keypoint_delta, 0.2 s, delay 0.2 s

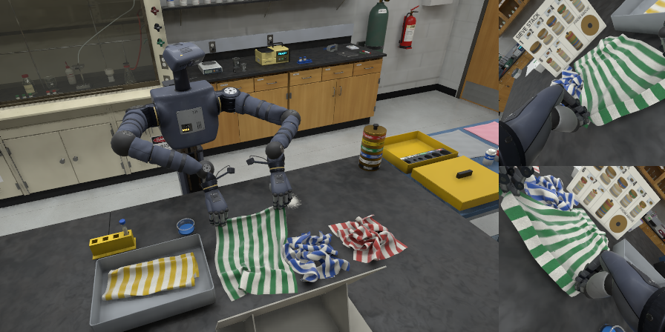R -149 855 972, 1 100 -1, 42 -1 -91, 0, tips 13 38 125, 19 52 126, 4 52 126, -13 47 122, -27 49 109. L 66 813 1005, 0 100 -2, -14 1 99, 0, tips 13 -40 125, 22 -48 125, 4 -50 125, -13 -47 122, -28 -49 109. Base. Camera 899, -3 52 85, 100 5 0

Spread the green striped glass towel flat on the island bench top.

R494441490503500493503499494t504526489i501485494m501492496r500501500l500501500 L499457506504500492504499492t504475490i497513494m500506497r500500500l500500500 B500500500
